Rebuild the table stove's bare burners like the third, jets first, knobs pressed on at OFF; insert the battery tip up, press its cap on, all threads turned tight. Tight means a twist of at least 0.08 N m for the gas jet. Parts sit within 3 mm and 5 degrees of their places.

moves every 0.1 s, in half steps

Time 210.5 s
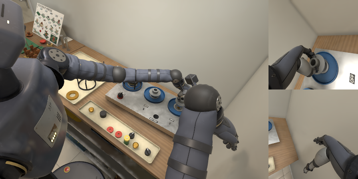C545 R563609313500600500600500506096t515488623i521606624m504606625r487607622l472604602e511601246 L588681417500600500403500476032t515476624i524431625m507429625r490457556l478459551e484637415

L497498500
L497498500
hold
hold
L499500502
L499504502
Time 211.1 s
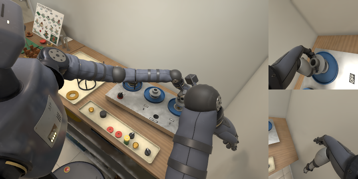C545 R562609313500600500600500506096t515488623i521606624m504606625r487607622l472604602e511601246 L588681417500600500403500475032t515476624i524431625m507429625r490457556l478459551e484638415

L497514500
L498524499
L500528500
L500526500
L498518499
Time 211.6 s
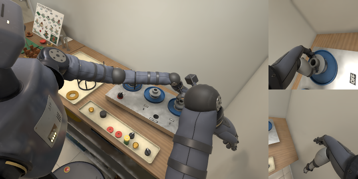C545 R563609313500600500600500506096t515488623i521606624m504606625r487607622l472604602e511601246 L588687418500600500403500475032t515476624i524431625m507429625r490457556l478459551e484639414

L498510499
hold
hold
hold
L499502502t502481495i498510497m500509497
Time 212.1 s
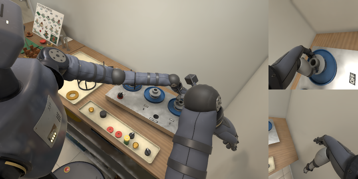C545 R562609312500600500600500506096t515488623i521606624m504606625r487607622l472604602e511601246 L588689417500600500403500476032t515476624i524431625m507429625r490457556l478459551e484640414

Lt500493499i499504499m500503499
Lt500501500i500499500m500499500
Lt500502500i500498500m500498500
Lt500503500i500497500m500497500
Lt500504500i500496500m500496500
Lt500507500i500492500m500493500r500501502l500500503
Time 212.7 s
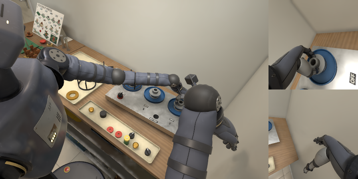C545 R562609313500600500600500506096t515488623i521606624m504606625r487607622l472604602e511601246 L588689418500600500403500475040t516480624i524427625m507425625r490457556l478459551e484640414

Li500494500m500496500r500502506l500501503
Lt499503500r500501504l501502506
Ll500501503
Lr500500502l500500503
hold
Lr500500502l501500502
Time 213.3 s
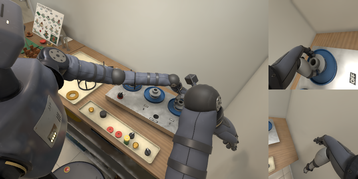C545 R562609313500600500600500506096t515488623i521606624m504606625r487607622l472604602e511601246 L588689418500600500403500475050t515486624i524421625m507421625r490459563l478460558e484640414

Lr500500502
Lr500500502
L500498500l500501501
L500486500r500501501
L500474500r500501501e499488512
L500464500
L498464499r500500501l501500500
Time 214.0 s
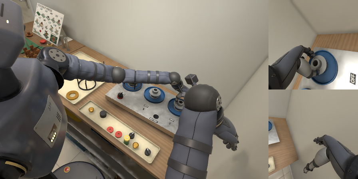C545 R562609313500600500600500506096t515488623i521606624m504606625r487607622l472604602e511600246 L588684418500600500403500475050t515486624i524421625m507421625r490460565l478461559e484638415

L498470499
L500478500
hold
L500496500
hold
hold
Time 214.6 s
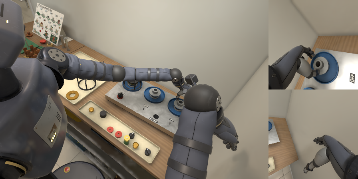C545 R562609313500600500600500506096t515488623i521606624m504606625r487607622l472604602e511600246 L588679418500600500403500475050t515486624i524421625m507421625r490460566l479461559e484637416

hold
Le500508490
Le501518478
Le502520474
Le502520474
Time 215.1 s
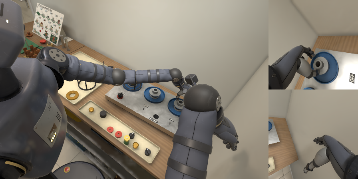C545 R562609313500600500600500506096t515488623i521606624m504606625r487607622l472604602e511600246 L588679418500600500403500475050t515486624i524421625m507421625r490460566l479461559e484639413

L500500500e503516477
hold
hold
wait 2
Lt500503501i499495501m499506498
Lt500512501i496486501m498519487
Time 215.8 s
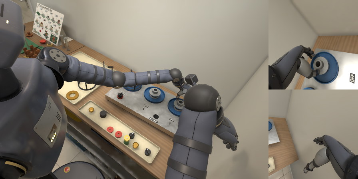C545 R562609313500600500600500506096t515488623i521606624m504606625r487607622l472604602e511601246 L588679418500600500403500475051t515486625i524419626m507422625r490460566l479461559e484641410

Lt500520500i494479500m499530470
Lt501521498i494480498m500527458
Lt500514497i495489497m502514466
Lt500507498
Lm500501493
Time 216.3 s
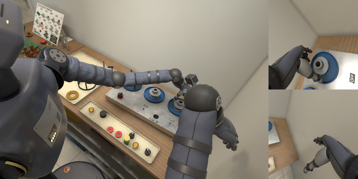C545 R562609313500600500600500506096t515488623i521606624m504606625r487607622l472604602e511601246 L588679418500600500403500475071t515511623i516394624m506456577r490460566l479461559e485641410

hold
L500494500t500497501i500503501m500500499
L498472506500502500500
L489450517500504500500
L466446544500512500500
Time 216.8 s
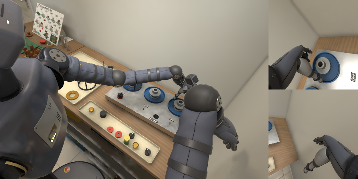C545 R563609312500600500600500506096t515488623i521606624m504606625r487607622l472604602e511601246 L587673419500600500403500477068t515510624i515397625m506457575r490460566l479461559e484640412

L439452569500518500500
L417468578499518502500
L406482576497514500500
L398492567500512500500
L394496559500512500500
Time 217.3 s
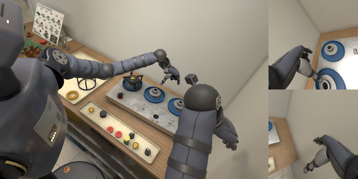C545 R562609313500600500600500506096t515488623i521606624m504606625r487607622l472604602e511601246 L565666439501600500400501491068t515509624i515397625m506457575r490460566l479461559e466643430

L390500554499510502500
L387502552499510502500
L387504549499510502500
L385506545499508502500
L384506539499506502500e392502515
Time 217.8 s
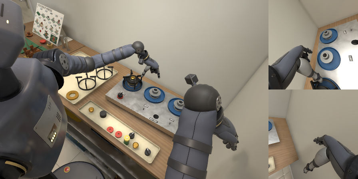C545 R562609313500600500600500506096t515488623i521606624m504606625r487607622l472604602e511601246 L534666453501600500400501500068t515509624i515397625m506457575r490460566l479461559e436644442

L384508537499506502500e399510500
L382510532499508502500e403514488
L381512530499508502500
L379512526499506502500
L377512522500504503500
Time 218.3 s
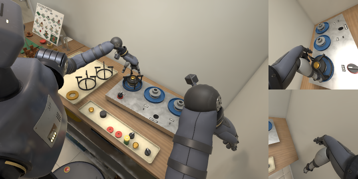C545 R562609313500600500600500506096t515488623i521606624m504606625r487607622l472604602e511600246 L502668461501600500400501507068t515509624i515397625m506457575r490460566l479461559e409648438

L375514518500504503500
L376516513499506502500
L375516508499506502500
L376518503499504502500
L376520498499504502500
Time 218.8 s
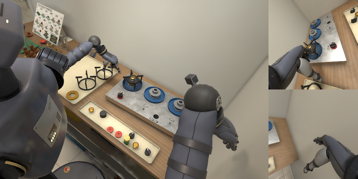C545 R562609313500600500600500506096t515488623i521606624m504606625r487607622l472604602e511600246 L469672464501600500401501512068t515509624i515397625m506457575r490460566l479461559e388652425

L376520490500506503500
L378522484500506503500
L380524478499506502500
L382528470499506502500
L386532465499506502500
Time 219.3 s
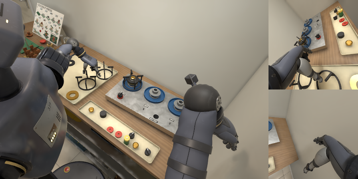C545 R562609313500600500600500506096t515488623i521606624m504606625r487607622l472604602e511600246 L436678460501600500402501518068t515509624i515397625m506457575r490460566l479461559e370652405

L392536457499506502500e462498418
L398542452499506502500
L407556446499508502500
L420566446500508500500
L443574456
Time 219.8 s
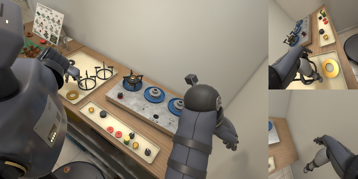C545 R562609312500600500600500506096t515488623i521606624m504606625r487607622l472604602e511600246 L409691446501600500403501525068t515509624i515397625m506457575r490460566l479461559e362651382

L465576470499502502500
L484564485499502502500
L495544496
L500522500
hold
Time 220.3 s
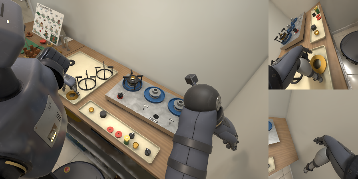C545 R562609313500600500600500506096t515488623i521606624m504606625r487607622l472604602e511600246 L404706442500600500403500526068t515509624i515397625m506457575r490460566l479461559e364653377

hold
hold
hold
L502502501
L502514501
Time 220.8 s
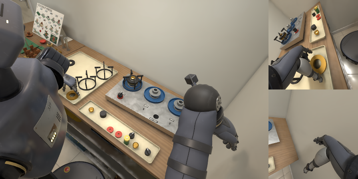C545 R562609313500600500600500506096t515488623i521606624m504606625r487607622l472604602e511600246 L404706442500600500403500526068t515509624i515397625m506457575r490460566l479461559e364653377

L503526502
L502528501
L500524500
L500514500
hold
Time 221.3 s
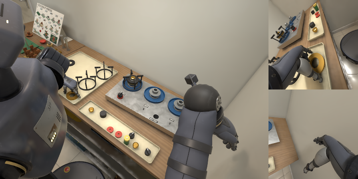C545 R562609313500600500600500506096t515488623i521606624m504606625r487607622l472604602e511600246 L404712442500600500403500526068t515509624i515397625m506457575r490460566l479461559e366655377

hold
Lt500496501i500506501
Lt500495501i500507501
Lt500495500i500506500
Lt500497500i500504500
Lt500497500i500504500
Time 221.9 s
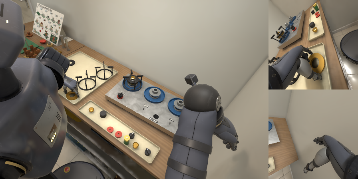C545 R562609313500600500600500506096t515488623i521606624m504606625r487607622l472604602e511600246 L404712442500600500403500526057t515503625i515406625m506457575r490460566l479461559e366655377

Lt500496500i500505500
Li499500500
Lt500501500i500501500
Lt500494501i500509501m500500498r500500499l500500499
Lt500486501i501517500m500500497r500500497l500500497
Lt500480501i501520500m500500497l501500497
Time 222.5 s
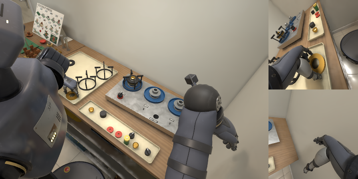C545 R562609313500600500600500506096t515488623i521606624m504606625r487607622l472604602e511600246 L404712442500600500403500526053t515501625i515410626m506456573r490460565l479461558e366655377

Li501518500m500500497r500500497
Lt501480501i501519500m500500497r500500497l501499497
Lm500500497
Lt501480500m500500497r500500497l500500498
L500496500m500500497r500499497l500500498
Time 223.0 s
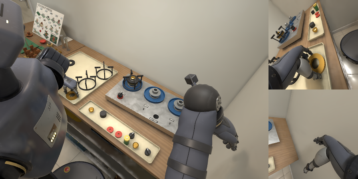C545 R562609313500600500600500506096t515488623i521606624m504606625r487607622l472604602e511600246 L404712442500600500403500526052t515500625i515410626m506456567r490460560l479460554e366655377

L500474500
L500448500m500500497r500499498l500499498
L505420506e485484506
L516398515500498500500
L536398528500496500500m500499498r500499499l500499499
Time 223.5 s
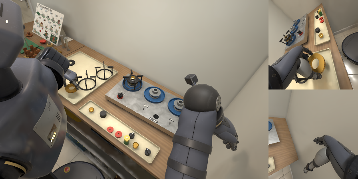C545 R562609312500600500600500506096t515488623i521606624m504606625r487607622l472604602e511600246 L407693445500600500403500525052t515500625i515409626m506456564r490459557l478459552e362651379

L557410541500494500500
L575428550500492500500
L588444553500492500500r500499499
L599456546498492499500
L605464541500492500500
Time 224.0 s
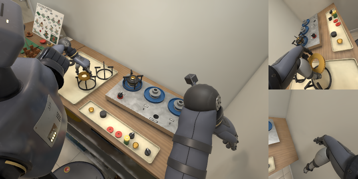C545 R562609313500600500600500506096t515488623i521606624m504606625r487607622l472604602e511600246 L430676458500600499402500518053t515500625i515409626m506455562r490457556l478459551e366650400

L610470534501494498500e551510577
L612476528501494498500e557510574
L613480521500494500500
L615482515500494500500
L615484511501494498500
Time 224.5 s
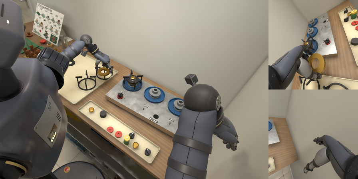C545 R562609313500600500600500506096t515488623i521606624m504606625r487607622l472604602e511601246 L462670464499600499401499513053t515500625i515409626m506455562r490457556l478459551e382651421

L616486503501494498500
L618488498501494498500
L616490493501494498500
L617492489501494498500
L616494483501494498500
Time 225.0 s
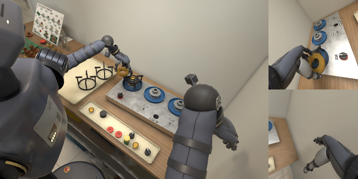C545 R562609313500600500600500506096t515488623i521606624m504606625r487607622l472604602e511601246 L494668463499600500400499507053t515500625i515409626m506455562r490457556l478459551e401648436

L617494479500494497500
L616494473500494497500
L616496471501494498500e587482524
L614498469501492498500e593488514
L614500464500492497500e598496500
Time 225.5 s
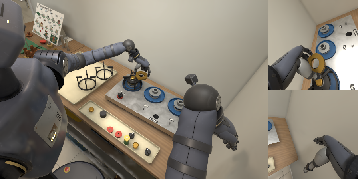C545 R562609313500600500600500506096t515488623i521606624m504606625r487607622l472604602e511600246 L526667456499600500400499500053t515500625i515409626m506455562r490457556l478459551e425642445

L615500459500494497500e604504487
L613502455500494497500e606510473
L611504451500492497500e608512462
L610506446500492500500
L608508442500492500500
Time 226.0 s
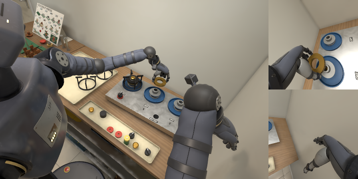C545 R562609313500600500600500506096t515488623i521606624m504606625r487607622l472604602e511600246 L556669444499600499400499492053t515500625i515409626m506455562r490457556l478459551e454643437

L606510438500490497500
L602514433500490497500
L597520426501488498500
L590524423501486498500
L571530424501486498500
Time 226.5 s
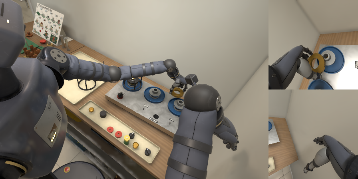C545 R563609313500600500600500506096t515488623i521606624m504606625r487607622l472604602e511600246 L582674426500600499402499480053t515500625i515409626m506455562r490457556l478459551e478641420

L550534432501488498500
L527536452501492498500
L511532476
L502520491498500499500
hold
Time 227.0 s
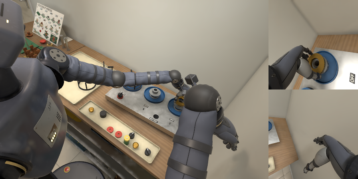C545 R562609313500600500600500506096t515488623i521606624m504606625r487607622l472604602e511600246 L587682418500600499403500475053t515500625i515409626m506455562r490457556l478459551e484641411

hold
hold
L500498497
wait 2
L503500500
L504504498
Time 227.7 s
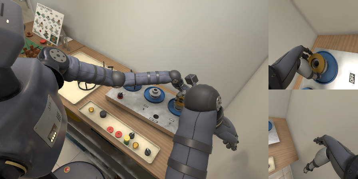C545 R562609313500600500600500506096t515488623i521606624m504606625r487607622l472604602e511600246 L588682418500600499403500475053t515500625i515409626m506455562r490457556l478459551e484641410

L504512498
L500520500
L497522500
L497522500
L500516500
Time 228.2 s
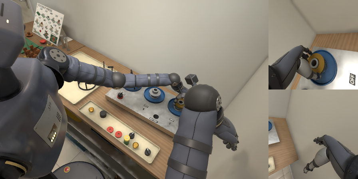C545 R562609313500600500600500506096t515488623i521606624m504606625r487607622l472604602e511600246 L588688418500600499403500475053t515500625i515409626m506455562r490457556l478459551e484642409

L500508500
hold
L498500499
hold
L500500500
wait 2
Lt500486501i501515500
Lt500495500i500505500
Lt500501500i500499500
Lt500502500i500498500
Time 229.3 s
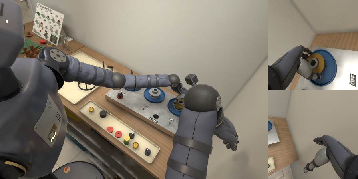C545 R562609313500600500600500506096t515488623i521606624m504606625r487607622l472604602e511600246 L588689417500600499403500475057t515502624i515407625m506455562r490457556l478459551e484642409

L500500500t500503500i500497500
Lt500504500i500496500
Lt500506500i500492500m500501505r500500503l500500503
Lt500504500m500501506r500501504l500501503
Lm500499507r500502507l501502506
Li500499500m500500506l500501504
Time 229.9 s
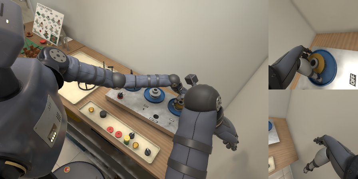C545 R562609313500600500600500506096t515488623i521606624m504606625r487607622l472604602e511600246 L588689418500600499403500475066t515508624i515398625m506456570r490459562l478460556e484642409

Lm500500505r499499503l500500503
Lr500500502l500500502
Lm500500502
hold
Lr500501501l501500501
L500496500t500501500i500499500
L499472502r500500501
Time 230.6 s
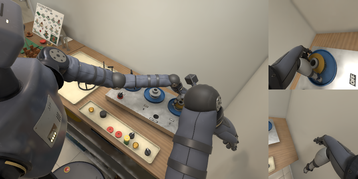C545 R562609313500600500600500506096t515488623i521606624m504606625r487607622l472604602e511600246 L588689417500600499403500475067t515509624i515398625m506456574r490460565l479460559e484642409

L494448505500496500500t500501500
L466438527500480500500
L436442554500464500500
L414456570500458500500
L403472574499460502500
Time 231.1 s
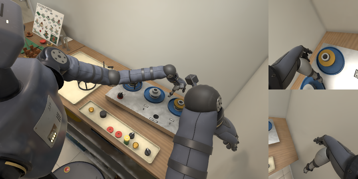C545 R562609312500600500600500506096t515488623i521606624m504606625r487607622l472604602e511600246 L576675427501600500411501454067t515509624i515398625m506456574r490460566l479460559e476646418

L399482572499464502500
L399488569500466503500
L398492567500470503500
L393494567499472502500
L392496565499474502500
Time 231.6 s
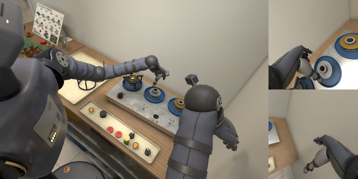C545 R563609312500600500600500506096t515488623i521606624m504606625r487607622l472604602e511600246 L548671447501600500429500429067t515509624i515398625m506456574r490460566l479460559e454651430

L391498563500474503500e411500540
L391500560500476503500
L389500559499478502500
L387500555500478500500
L386502553502478501500
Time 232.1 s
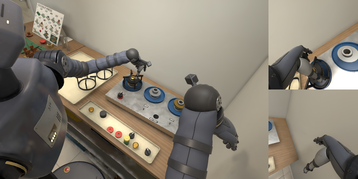C545 R562609313500600500600500506096t515488623i521606624m504606625r487607622l472604602e511601246 L522670462501600500445500417067t515509624i515398625m506456574r490460566l479460559e429651438

L385502551500480503500
L383504547499482502500
L383504544499482502500
L381506540500480503500
L379506536500480503500
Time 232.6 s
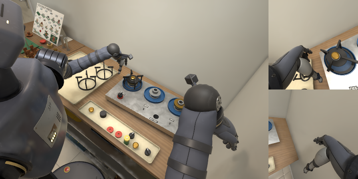C545 R562609313500600500600500506096t515488623i521606624m504606625r487607622l472604602e511601246 L487671476501600500463500407067t515509624i515398625m506456574r490460566l479460559e405653433

L378506534499482502500
L378508530500482500500e427506451
L378508524502482501500e428502449
L377508522500482503500e433500446
L378508517499482502500e440500444
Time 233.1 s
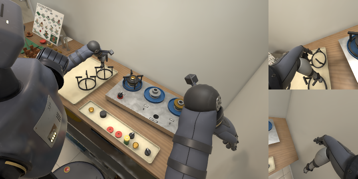C545 R562609313500600500600500506096t515488623i521606624m504606625r487607622l472604602e511600246 L453673484501600500479500402067t515509624i515398625m506456574r490460566l479460559e385655419

L377508512500482500500e444500439
L377510509502482501500e448498437
L376512503502480501500e452494435
L377514499499480502500
L379516493499480502500
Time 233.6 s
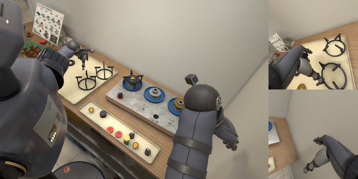C545 R562609313500600500600500506096t515488623i521606624m504606625r487607622l472604602e511600246 L419676485501600500497500400067t515509624i515398625m506456574r490460566l479460559e371654401

L379516490500478500500
L380520486500478500500
L382524482502476501500
L385530479502474501500
L386538475500472500500
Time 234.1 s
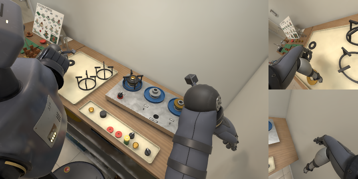C545 R562609312500600500600500506096t515488623i521606624m504606625r487607622l472604602e511600246 L386682482501600500520500402067t515509624i515398625m506456574r490460566l479460559e364653383

L392550473499472502500
L402562473499472502500
L426572478502476501500
L451576485502484501500
L476566492
